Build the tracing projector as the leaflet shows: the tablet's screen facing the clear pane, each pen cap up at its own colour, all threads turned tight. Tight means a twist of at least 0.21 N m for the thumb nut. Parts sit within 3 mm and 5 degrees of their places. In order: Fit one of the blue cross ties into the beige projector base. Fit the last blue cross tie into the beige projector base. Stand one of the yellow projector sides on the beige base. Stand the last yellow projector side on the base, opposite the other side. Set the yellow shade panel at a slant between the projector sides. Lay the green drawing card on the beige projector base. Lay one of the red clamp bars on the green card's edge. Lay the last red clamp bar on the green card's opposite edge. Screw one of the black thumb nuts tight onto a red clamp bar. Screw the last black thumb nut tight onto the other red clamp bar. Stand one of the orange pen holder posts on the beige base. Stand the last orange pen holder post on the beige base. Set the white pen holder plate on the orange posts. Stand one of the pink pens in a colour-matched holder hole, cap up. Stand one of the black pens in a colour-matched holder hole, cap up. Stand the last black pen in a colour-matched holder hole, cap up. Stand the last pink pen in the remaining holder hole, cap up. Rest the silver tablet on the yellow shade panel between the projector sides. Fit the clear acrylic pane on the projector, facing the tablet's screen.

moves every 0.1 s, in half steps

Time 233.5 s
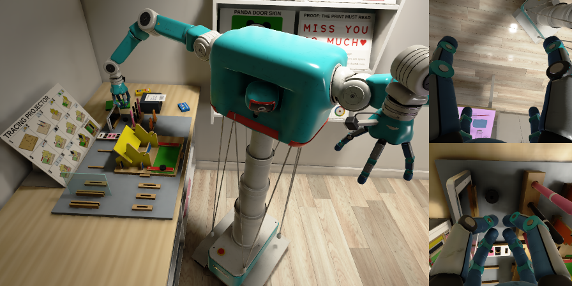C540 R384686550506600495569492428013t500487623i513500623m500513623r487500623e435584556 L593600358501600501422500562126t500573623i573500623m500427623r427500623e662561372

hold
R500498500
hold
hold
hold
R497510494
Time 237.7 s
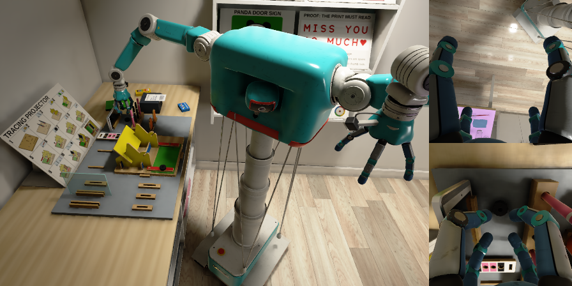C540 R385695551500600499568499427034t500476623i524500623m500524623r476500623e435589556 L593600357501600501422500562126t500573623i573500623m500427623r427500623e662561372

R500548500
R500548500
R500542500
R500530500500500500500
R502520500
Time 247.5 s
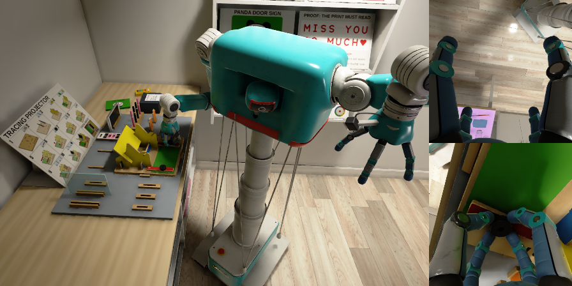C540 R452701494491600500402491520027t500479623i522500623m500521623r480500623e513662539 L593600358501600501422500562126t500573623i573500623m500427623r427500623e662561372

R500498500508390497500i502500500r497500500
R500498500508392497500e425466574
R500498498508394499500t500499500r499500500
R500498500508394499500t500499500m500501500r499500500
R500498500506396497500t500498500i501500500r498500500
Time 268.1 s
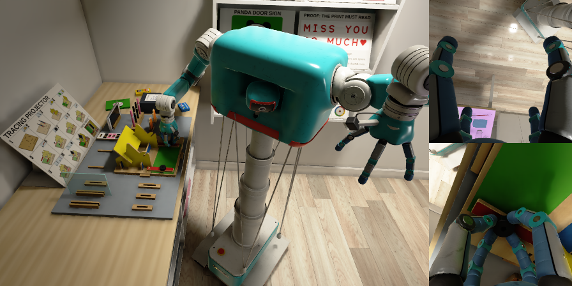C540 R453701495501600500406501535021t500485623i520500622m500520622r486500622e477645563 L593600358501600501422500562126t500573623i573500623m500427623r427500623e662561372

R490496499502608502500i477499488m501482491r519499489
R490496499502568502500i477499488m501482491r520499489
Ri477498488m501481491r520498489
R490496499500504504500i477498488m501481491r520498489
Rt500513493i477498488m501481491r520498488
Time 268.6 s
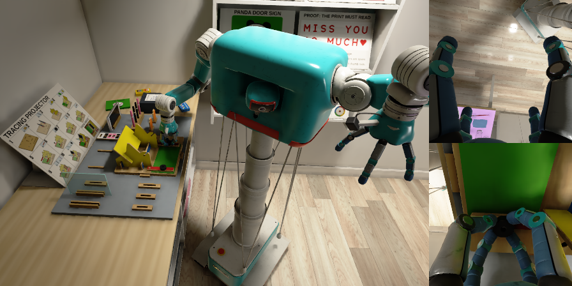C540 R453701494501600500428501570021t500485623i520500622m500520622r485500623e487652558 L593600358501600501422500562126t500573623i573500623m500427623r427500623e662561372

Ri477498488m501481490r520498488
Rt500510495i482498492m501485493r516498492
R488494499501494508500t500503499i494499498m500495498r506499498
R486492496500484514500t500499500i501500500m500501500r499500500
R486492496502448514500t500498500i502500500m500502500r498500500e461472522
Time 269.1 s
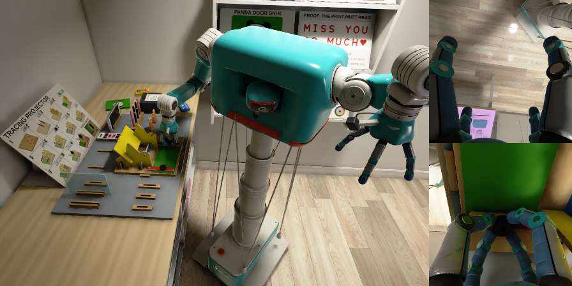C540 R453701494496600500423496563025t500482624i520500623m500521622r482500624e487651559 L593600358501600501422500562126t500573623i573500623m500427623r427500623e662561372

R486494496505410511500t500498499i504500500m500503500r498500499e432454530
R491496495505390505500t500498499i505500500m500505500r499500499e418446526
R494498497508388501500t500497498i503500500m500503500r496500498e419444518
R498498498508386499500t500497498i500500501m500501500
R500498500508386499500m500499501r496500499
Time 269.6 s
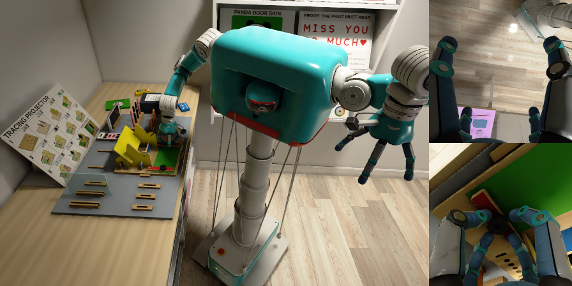C540 R451700494492600500405492470035t500476622i524500623m500524622r477500622e468638565 L593600358501600501422500562126t500573623i573500623m500427623r427500623e662561372

R498498498508386499500t500499500i499500500m500500501r498500500
R498498498510388499500t500500501r500500501
R500496500510386499500t500501501
R500496500508390499500i501500500
R500498500508390499500
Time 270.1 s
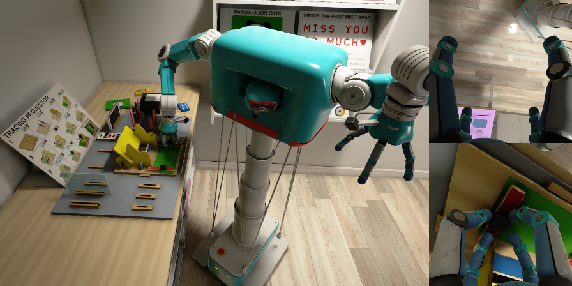C540 R451700494491600500477498403035t500475623i524500623m500524623r476500623e450623563 L593600358501600501422500562126t500573623i573500623m500427623r427500623e662561372

R500498500508390499500
R502498500508390499500
R502498500510390499500
R500498500510390499500i499500500
R500498500510390499500
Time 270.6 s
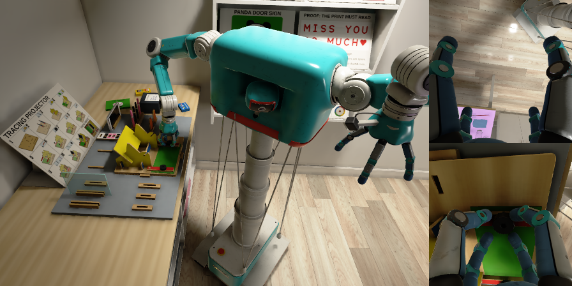C540 R451701494492600500571506430035t500476623i525500623m500524623r476500623e440614556 L593600357501600501422500562126t500573623i573500623m500427623r427500623e662561372

R500498500508392499500
R500496500508390499500i498500500
R500496500508388497500
R500498500507388495500i499500500
R498498500505390493500
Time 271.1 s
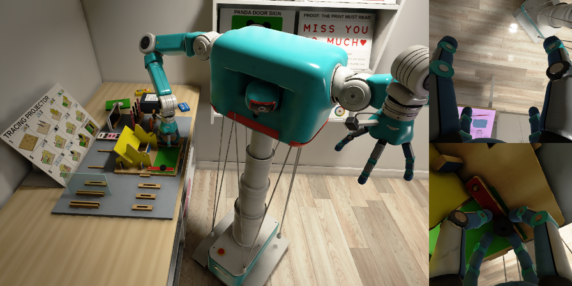C540 R451700494495600500597505525034t500477623i524500623m500524623r476500623e434607551 L593600358501600501422500562126t500573623i573500623m500427623r427500623e662561372

R496498498503398490500
R498498500503434492500
hold
hold
hold
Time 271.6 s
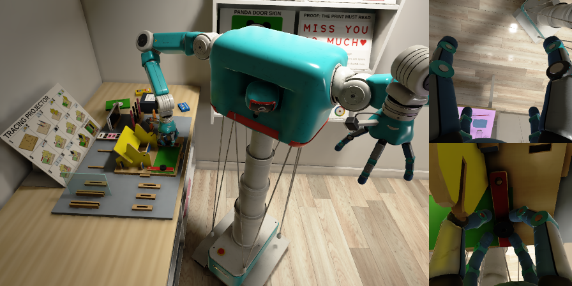C540 R451700494499600500580501560036t500476623i524500623m500525624r476500623e431604549 L593600358501600501422500562126t500573623i573500623m500427623r427500623e662561372

R505502505500510498500t500505500i495500500r505500500
R507504507500524498500
R505502507500558498500t500505500i494500500r506500500
R502498502500590500500t500505500i494500500r506500500
R502498502500606500500t500505500i499500500r501500500
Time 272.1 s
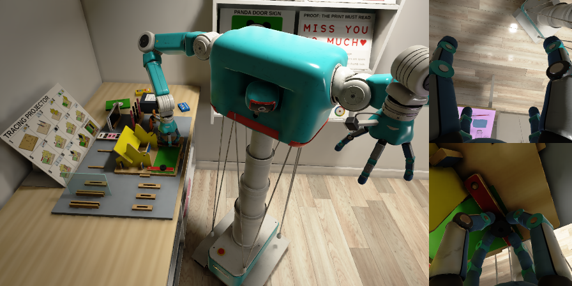C540 R452701495500600500599500514029t500482624i519500624m500524623r481500624e433605550 L593600357501600501422500562126t500573623i573500623m500427623r427500623e662561372

R502498502500608500500t500503498i494500497m500495498r506500497e518518520
R502498502500606500500t500507495i487500493m500488495r513500493
R502498500500608500500t500511493i481500489m500482492r520500489
R502498500500608500500t500513493i479500488m500482492r522500488
R502496500500606500500t500509496i484500492m500488495r517500492
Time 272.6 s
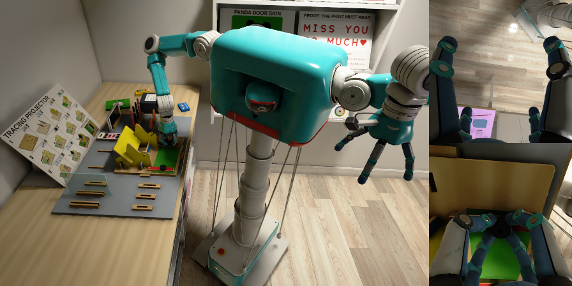C540 R452701495500600500565500424022t500483622i517500623m500519621r482500623e438610555 L593600358501600501422500562126t500573623i573500623m500427623r427500623e662561372

R502496500500608500500
R500496500500608500500m500489495
R500496500500608502500
R500496500500606502500
R500496500500606500500
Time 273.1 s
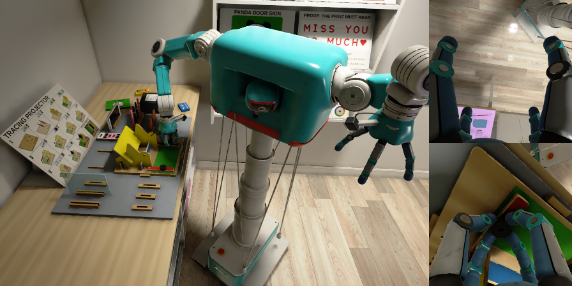C540 R452701495500600500472500404022t500483622i518500623m500519621r482500623e444617560 L593600358501600501422500562126t500573623i573500623m500427623r427500623e662561372

R498496500500608500500
R498496500500608502500
R498496500500610502500t500510495i482500491m500488494r517500491
R498496502500608500500t500512494i480500489m500486493r519500489
R498496502500608500500t500513493i478499488m500484492r522499488
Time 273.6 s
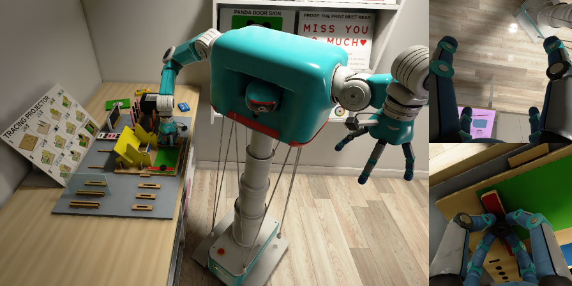C540 R452701495501600500404501472022t500483622i518500623m500519621r483500623e456627565 L593600357501600501422500562126t500573623i573500623m500427623r427500623e662561372

R498496502500608502500t500514493i477499487m500483491r522499487
R498496502502608502500i477499487r522499487
R498496502502608502500i477499487
R498496502500600502500
R498496504500564502500
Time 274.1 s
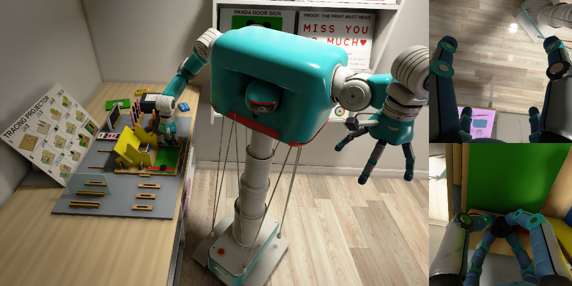C540 R452701494500600499421501561021t500483622i518500623m500518621r483500623e472640565 L593600357501600501422500562126t500573623i573500623m500427623r427500623e662561372

hold
R498496504502504500500
hold
Ri477499487r522499488
R498494504t500511495i482499491m500487494r517499491
R498492502501494506500t500504498i494500497m500496498r506500497
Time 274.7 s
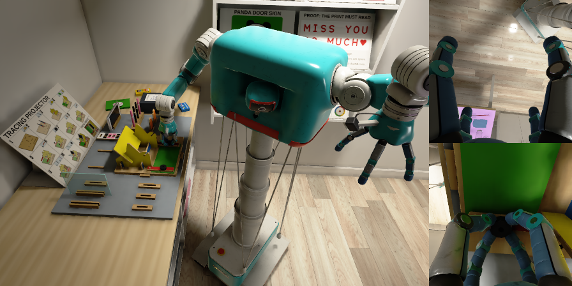C540 R452701495501600500424501565022t500483623i518500623m500518621r483500623e474642564 L593600357501600501422500562126t500573623i573500623m500427623r427500623e662561372

R498490500503482512500t500499500i501500500m500501500r499500500
R498490500503446510500t500498500i502500500m500502500r498500500
R498492500505408507500t500497500i503500500m500503500r497500500
R500496500508388503500t500498499i503500499m500504500r498500499
R502498500508384501500t500499499i503500500m500501500r498500499
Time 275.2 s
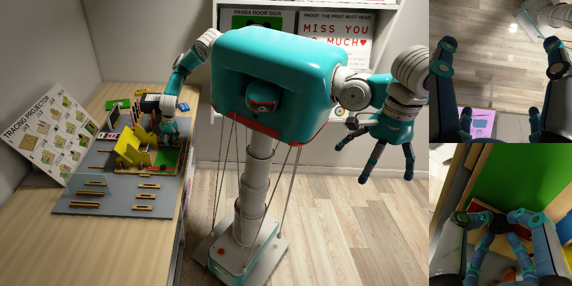C540 R452700495493600501401493513029t500478623i521500623m500521621r479500623e465634566 L593600358501600501422500562126t500573623i573500623m500427623r427500623e662561372

R502498498508386499500m500498500
R502498498508388497500r499500500
R500498500508388497500t500499500i501500500m500499500r498500500
R500498500508388497500i501500500m500502501
R502498500508388499500i501500500
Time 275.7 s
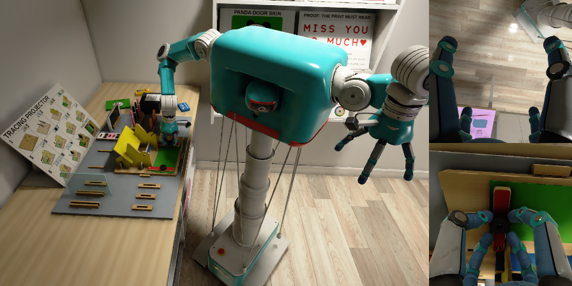C540 R452700495493600501439496421029t500477623i523500623m500520622r477500623e448621562 L593600357501600501422500562126t500573623i573500623m500427623r427500623e662561372

R502498500508388499500t500499500i501500500m500503501
R500498500508388499500m500502501
R500496500508388497500m500502501
R500496500507388495500
R500498500507388493500
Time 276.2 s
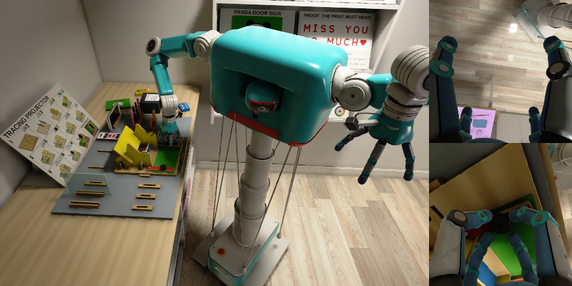C540 R452700494494600500537503407033t500476623i524500623m500523623r476500623e439612556 L593600357501600501422500562126t500573623i573500623m500427623r427500623e662561372

R500498502505388491500
R500498500503396490500
R498498500501434494500
hold
hold
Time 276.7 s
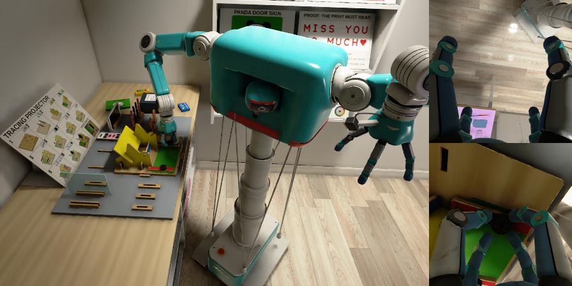C540 R452700494499600500589501454033t500476623i524500623m500524623r476500623e434607552 L593600357501600501422500562126t500573623i573500623m500427623r427500623e662561372

R502498502500500500500
R502498500500502500500t500503500i496500500m500496500r503500500
R502502502500510498500t500504500i495500500m500495500r504500500
R502504504498524498500m500495500
R502502504498556498500t500504501i495500500m500495500r504500501
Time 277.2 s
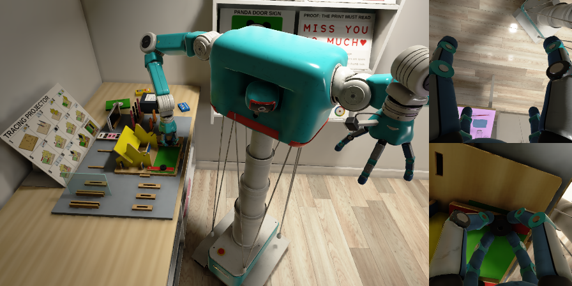C540 R452701495500600500585500447026t500480623i520500623m500520623r479500623e435607553 L593600357501600501422500562126t500573623i573500623m500427623r427500623e662561372

R502500500500588500500t500504501i495500500m500495500r504500501
R500498500500604500500t500501500i495500500m500500499r505500500
R500498500500604500500t500504498i494500497m500494497r506500497
R500500500500606500500t500510494i486500492m500485492r514500492
R500498500500606500500t500515492i478500487m500477488r521500488
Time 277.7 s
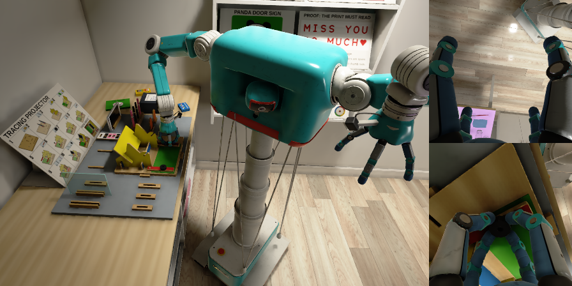C540 R452701495500600500512499401023t500482623i518500623m500518623r481500623e439611557 L593600357501600501422500562126t500573623i573500623m500427623r427500623e662561372

R500498502500606500500t500515492i478500487m500477488r522500488
R500496502500606500500r521500488
R500496502502606500500
R500496502502598500500
R500496502500562500500
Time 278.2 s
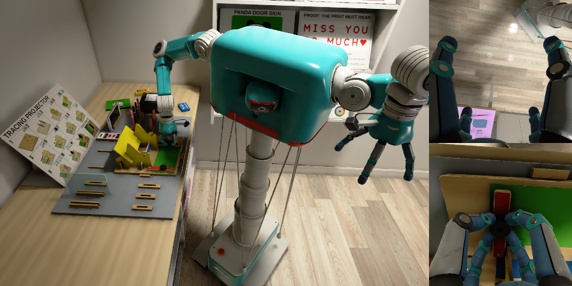C540 R452701495501600500425500434021t500482622i517500623m500517623r482500622e447619562 L593600357501600501422500562126t500573623i573500623m500427623r427500623e662561372

R500496502500522500500
hold
hold
R502496502500544500500
R502496502500588500500
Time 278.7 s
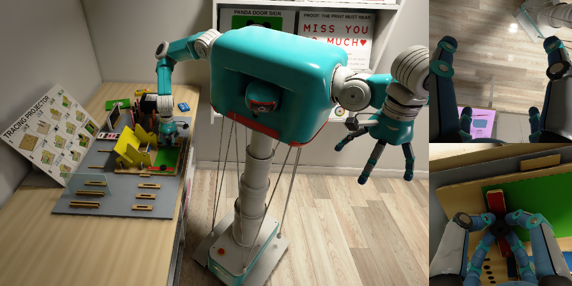C540 R452701495501600500412500452021t500482623i517500623m500517623r482500622e449621563 L593600357501600501422500562126t500573623i573500623m500427623r427500623e662561372

R502496502500606500500
R502496504502602500500
R502496504502564500500
R502496502502524500500
hold
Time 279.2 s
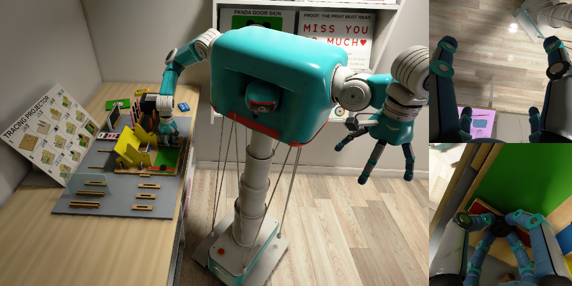C540 R452701495501600500402501518021t500482623i517500623m500517623r482500622e458629565 L593600357501600501422500562126t500573623i573500623m500427623r427500623e662561372

hold
R502496504500542502500
R502496504500588502500
R502496504500606500500
R502496504500600500500
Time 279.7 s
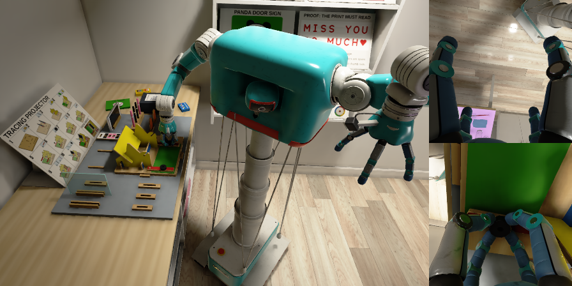C540 R452701495500600499424501565021t500482623i517500623m500517623r482500622e468637566 L593600357501600501422500562126t500573623i573500623m500427623r427500623e662561372

R502496504502564500500
hold
hold
R502496504500500500500
hold
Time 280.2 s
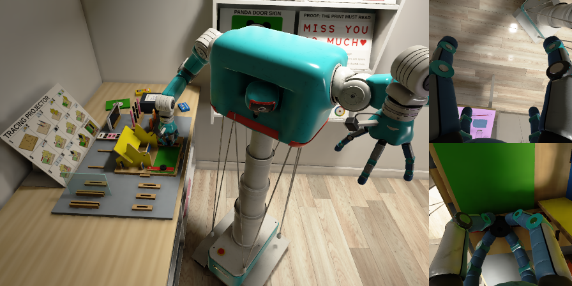C540 R452701495501600499445501584021t500482623i517500623m500517623r482500622e473641565 L593600357501600501422500562126t500573623i573500623m500427623r427500623e662561372

R502496502500498502500t500512494i483500491m501484492r516500492
R502492502501494506500t500504499i494500498m500494498r505500498e492494503
R504490500501484510500t500499500i501500500m500501500r499500500
R502490498503448508500t500498500i502500500m500502500r498500500
R502492498505408507500t500497499i503500499m500503499r497500499
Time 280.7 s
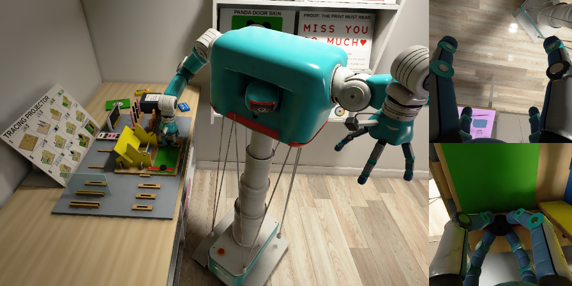C540 R452701495495600500432497573025t500480623i520500624m500519623r481500623e470638566 L593600358501600501422500562126t500573623i573500623m500427623r427500623e662561373

R502496498506390503500t500497499i503500499m500503499r496500499
R502498498506388501500r497500500e430442494
R500498498506388499500t500499500i502500500m500503500
R500496500508390499500t500499501
R500498500508390499500r499500501
